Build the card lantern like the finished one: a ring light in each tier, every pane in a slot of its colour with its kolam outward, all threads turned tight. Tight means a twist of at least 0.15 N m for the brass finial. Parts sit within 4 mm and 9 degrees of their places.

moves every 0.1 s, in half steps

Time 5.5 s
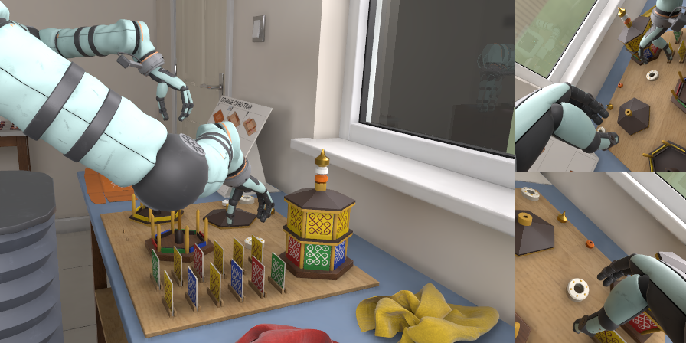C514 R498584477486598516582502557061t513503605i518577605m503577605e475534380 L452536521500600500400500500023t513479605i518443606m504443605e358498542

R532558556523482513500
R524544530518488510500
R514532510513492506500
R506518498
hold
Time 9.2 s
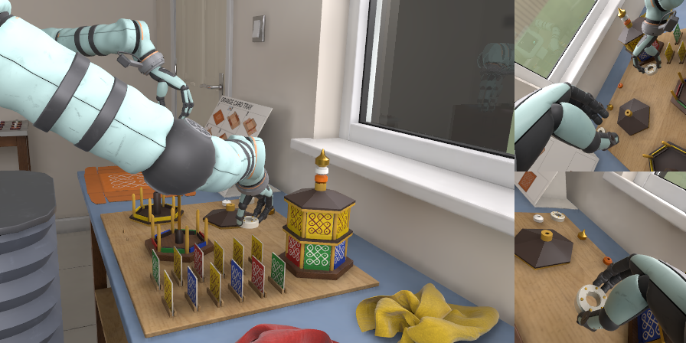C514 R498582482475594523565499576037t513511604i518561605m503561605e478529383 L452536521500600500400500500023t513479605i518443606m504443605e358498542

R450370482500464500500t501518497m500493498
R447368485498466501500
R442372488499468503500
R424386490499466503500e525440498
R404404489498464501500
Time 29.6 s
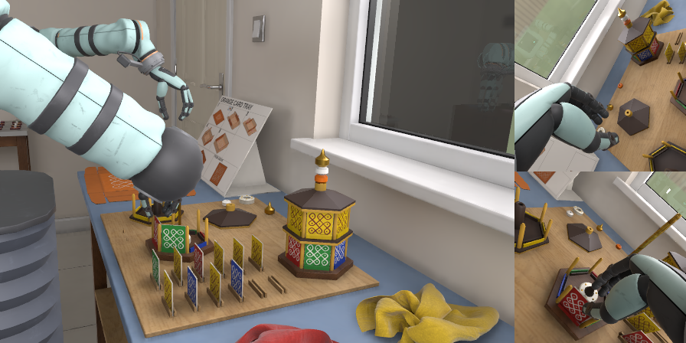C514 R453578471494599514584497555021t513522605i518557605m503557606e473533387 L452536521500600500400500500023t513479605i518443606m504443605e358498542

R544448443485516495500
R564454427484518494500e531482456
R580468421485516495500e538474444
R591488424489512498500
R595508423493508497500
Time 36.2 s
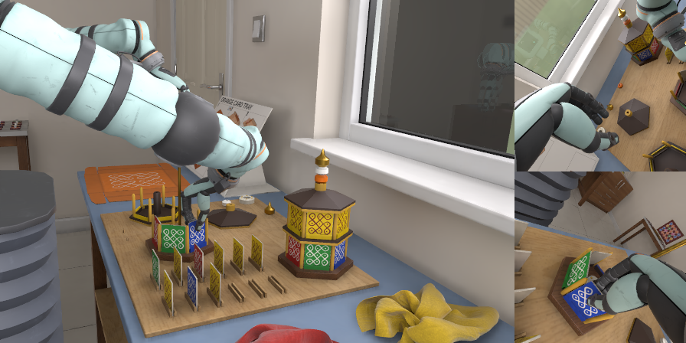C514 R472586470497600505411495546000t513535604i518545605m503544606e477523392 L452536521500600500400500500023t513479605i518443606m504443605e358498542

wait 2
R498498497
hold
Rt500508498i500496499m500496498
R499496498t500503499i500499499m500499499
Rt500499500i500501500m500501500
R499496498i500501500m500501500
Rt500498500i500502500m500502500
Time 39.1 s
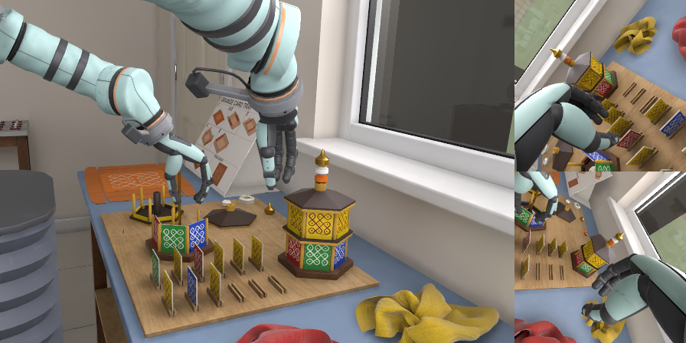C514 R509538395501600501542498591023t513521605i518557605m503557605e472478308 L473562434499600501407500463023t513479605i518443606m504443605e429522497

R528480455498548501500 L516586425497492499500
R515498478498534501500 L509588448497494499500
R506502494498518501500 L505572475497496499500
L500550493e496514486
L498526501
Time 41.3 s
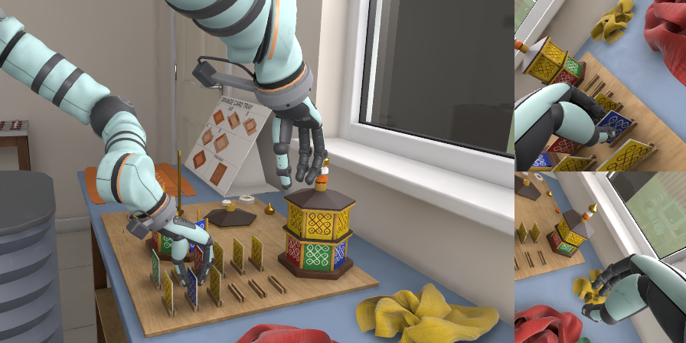C514 R514536389500600500564500577023t513521605i518557605m503557605e469476306 L477590422500600500409500459005t513470605i518452606m504453606e428533481

Lt500494500i500507500m500506500
Lt500494500
Lt500497499i500503499m500501499
Lt500492497i499505498m500502498
L497498502t501488495i499507497m500503498
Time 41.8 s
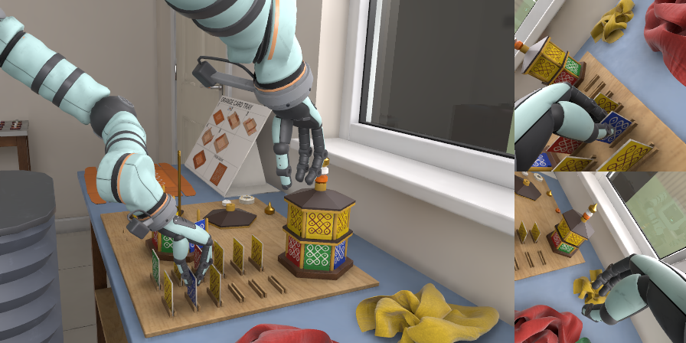C514 R514536389500600500564500577023t513521605i518557605m503557605e469476306 L477590422500600500409500459000t513467605i518456606m503456605e428533481

L497494502i499507497m500504498
L498474501t501488496i499509497m500505498
L497450502t501489496e511482510
L493420514500504500500e513472527
L491398530500508500500e509464547
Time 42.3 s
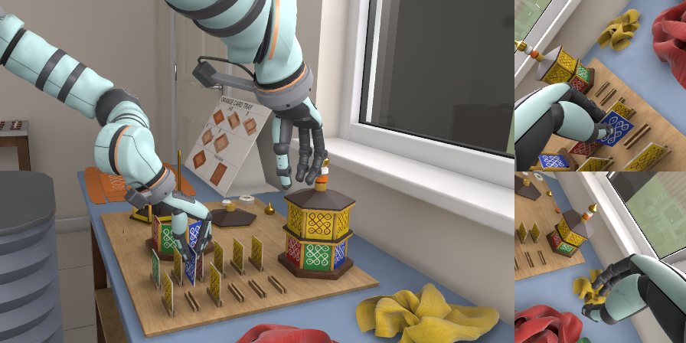C514 R514537389500600500564500577023t513521605i518557605m503557605e469476306 L476577424501600500408500461000t513467605i517457606m503457605e430530485

L486390555500514500500e503454570
L480390575500522500500
L473394587502528499500
L467398588502534499500
R496496501 L458402585501546502500
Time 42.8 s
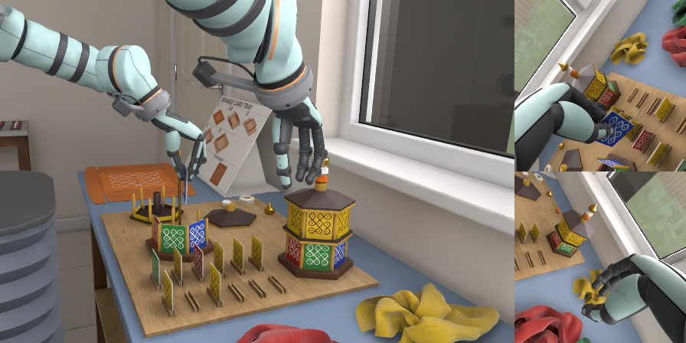C514 R514536389500600500564500577023t513521605i518557605m503557605e469476306 L470549445502600500401502486000t513467605i517457606m503457605e425516510

L449406579501556502500
L442416579502562499500
L438428584501566497500
L445452596499558498500e360478575
L457482602500546500500e363492554
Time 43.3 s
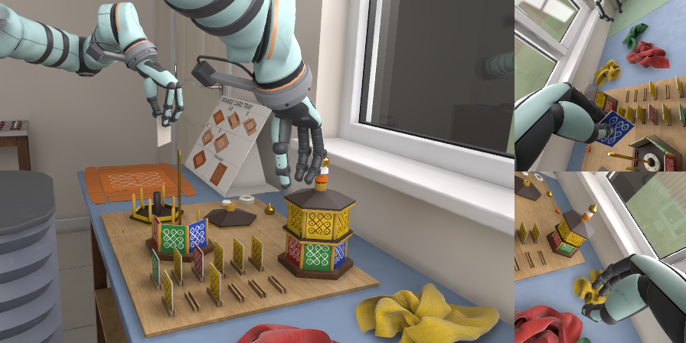C514 R513536389500600500564500577023t513521605i518557605m503557605e469476305 L456531469503600499408503540000t513467605i517457606m503457605e396504536

L471528591500534500500
L481568573500524500500
L488602551500516500500
L492622532500512500500
L494618516502508499500
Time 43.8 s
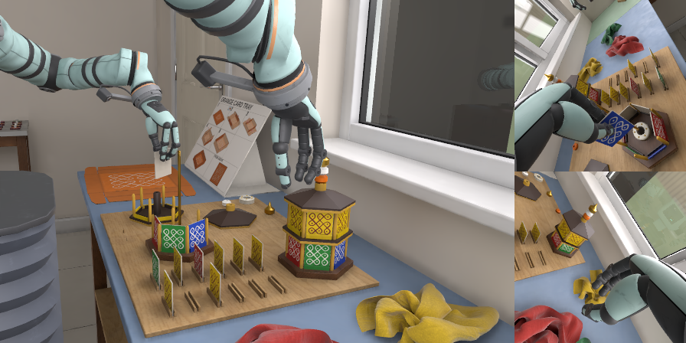C514 R513536389500600500564500577023t513521605i518557605m503557605e469476305 L453556484502600497417503556000t513467605i517457606m503457605e372515539

L494600506502506499500
L497570502
L497544499
L499520498
hold
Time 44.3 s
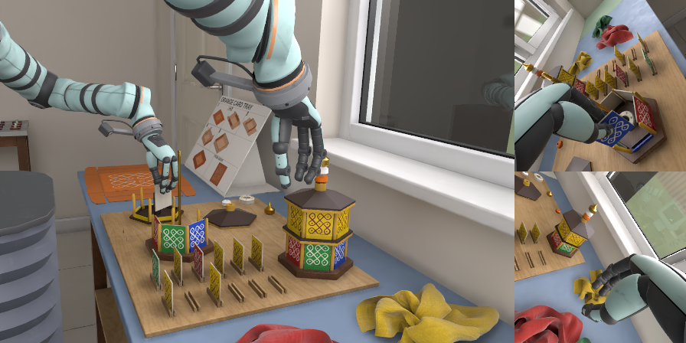C514 R513536389500600500564500577023t513521605i518557605m503557605e469476306 L452570484503600498419503558000t513467605i517457606m503457605e369524535

hold
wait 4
L499496498
Lt500488496m501503499
hold
hold
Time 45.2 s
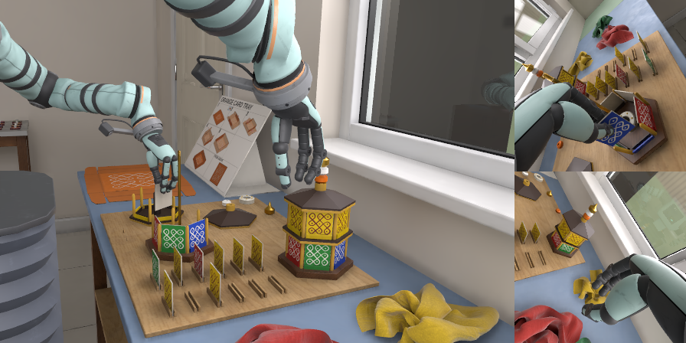C514 R513536389500600500564500577023t513521605i518557605m503557605e469476306 L452570484503600498419503558000t512467605i517457606m504456606e369524535

L499502498498504504500
L499510498496506508500
L499524498
L499538498498502501500e499528484
L497546499500502500500
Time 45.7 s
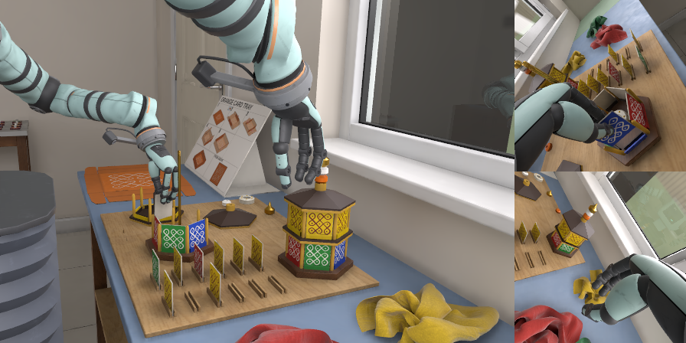C514 R513536389500600500564500577023t513521605i518557605m503557605e469476306 L453577484499600496420502561000t512467605i517457606m504456606e370527533

L496548501
L497536499
L499522498
L499518498
L497514499
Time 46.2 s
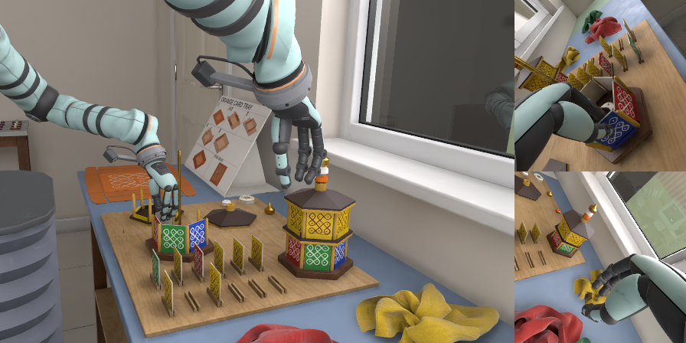C514 R513536389500600500564500577023t513521605i518557605m503557605e469476306 L453585484499600496421501561000t512467605i517457606m504456606e370532530

L498508501
hold
hold
L497496499t501491497i500506498
Lt500497499i500502499m500501499
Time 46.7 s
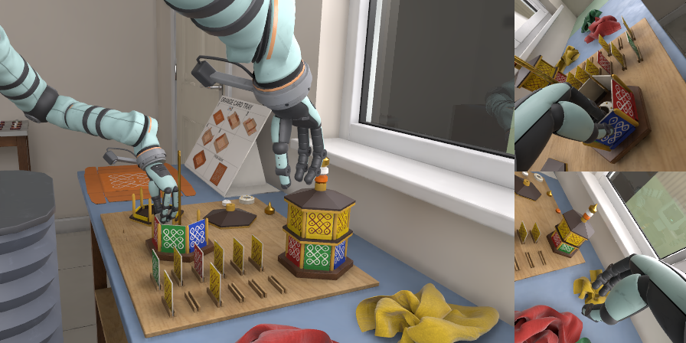C514 R513536389500600500564500577023t513521605i518557605m503557605e469476306 L452586484499600496421501561000t512467605i517456606m504456606e369533530

L498496501t500501500i500499500m500499500
Lt500501500m500498500
L499494498t500501499i500496500m500497500
L499490498t500501499i500493501m500497500
L497468499t500504500i500490501m500494500
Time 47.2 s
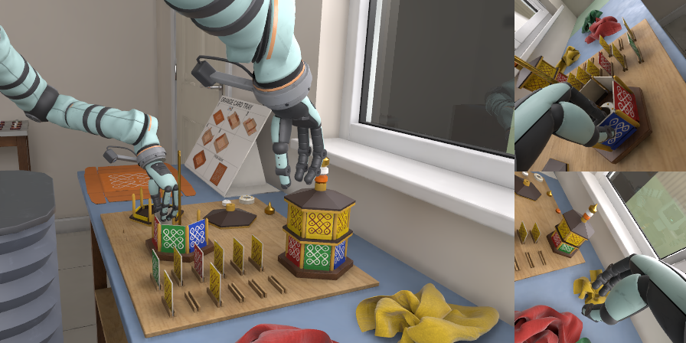C514 R513536389500600500564500577023t513521605i518557605m503557605e469476306 L452585484499600496421501561003t512470605i517455606m504453606e370532530

L493442497t500510500i500484499m500490500
L480414487500498500500t500508500i500488500m500490500
L468392473500496500500i501492498m500494500
L477386453500492500500i501497499
L494390437500486500500e552472509
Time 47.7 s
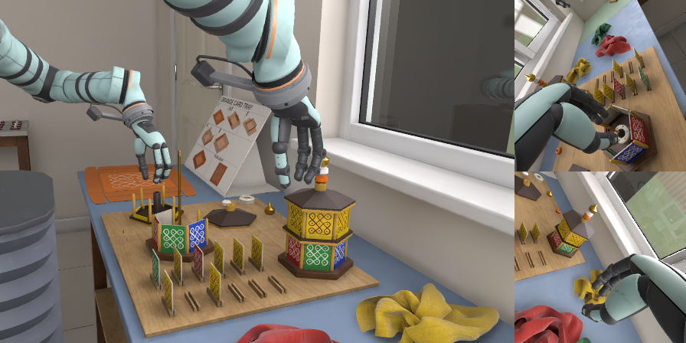C514 R513536389500600500564500577023t513521605i518557605m503557605e469476306 L448559476500600497418501557023t512478605i518443605m504443606e371521536

L522408424500478500500e591492493
L541430413500468500500e624504474
L541464406501448502500e638516448
L531496405501430502500e637528425
L518526411503422501500e619540405
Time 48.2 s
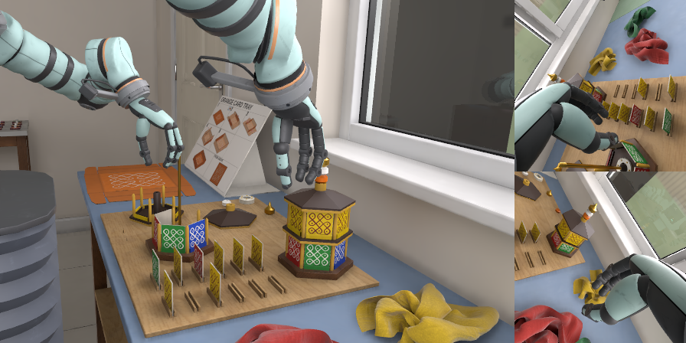C514 R514537389500600500564500577023t513521605i518557605m503557605e469476306 L457549452499600498401499513023t512479605i518442605m504443606e403523526

L509550422502422499500e595550393
L504576437502430499500e552564397
L500602452502442499500e513574410
L497610471502460499500e489558440
L496604486500476500500e485538469
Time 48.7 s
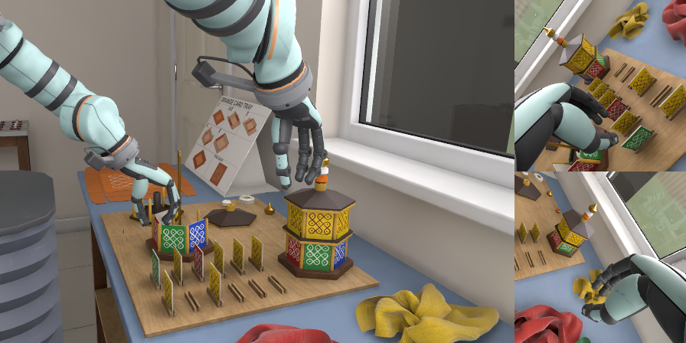C514 R513536389500600500564500577023t513521605i518557605m503557605e469476306 L458573438501600501408501462023t512479605i518442605m504443606e414539501

L495580496498488501500e488518489
L497552499
L498524501
L497508502500500500500
hold
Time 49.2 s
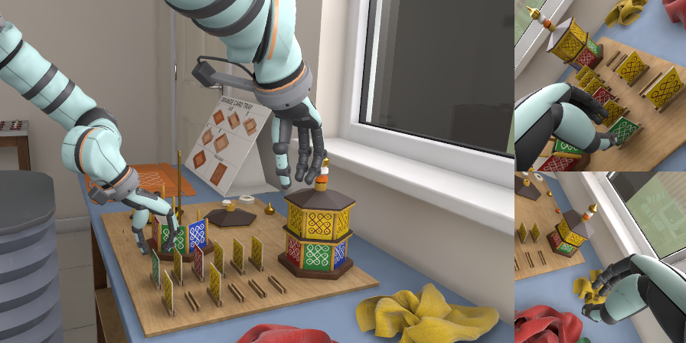C514 R513536389500600500564500577023t513521605i518557605m503557605e469476306 L458584438500600500409500459023t512479605i518442605m504443606e413541499

hold
hold
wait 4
L497510502t500494500i500505500m500506500
L497524502
L497526502500498500500t500494500i500505500m500506500
